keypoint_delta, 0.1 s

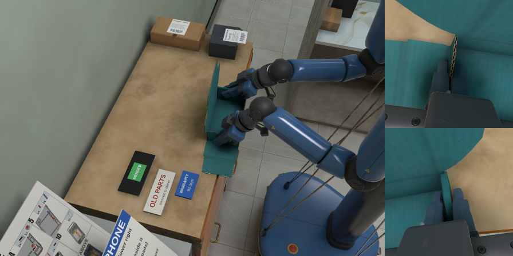R 132 995 915, -71 67 20, 23 -5 97, 16. L 96 1019 719, -50 86 12, 24 1 97, 7. Base. Camera 1040, 0 80 60, 100 -1 0

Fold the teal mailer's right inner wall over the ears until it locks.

R495503499505502510503502498 L499512498502502495505502508 B500500500
